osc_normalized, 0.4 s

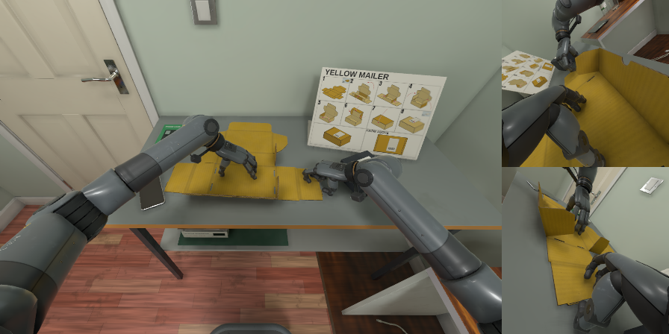R 552 -226 5, 13 13 -98, 68 71 18, 25, tips 16 17 108, 26 74 109, 6 44 75, -13 40 67. L 596 46 18, 3 -4 -100, 3 100 -4, 96, tips 17 10 121, 29 -107 123, 6 -98 126, -18 -107 121. Base. Head 0 47. Camera 123 0 556, 69 0 -73, 0 -100 0

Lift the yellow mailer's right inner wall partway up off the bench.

[-0.002, 0.021, 0.008, 0.079, -0.068, 0.004, 0.51, 0.007, 0.003, -0.003, 0.000, 0.000, 0.000, 0.000, 0.000, 0.000, 0.000, 0.000, 0.000, 0.000, 0.000, 0.000, 0.000, 0.000, 0.000, -1.00, 0.000, 0.000, 0.000, 0.000, 0.000, 0.000, 0.000, -0.053, -0.014, 0.000, 0.000, 0.000, 0.000, 0.000, -0.001, 0.000, 0.000]
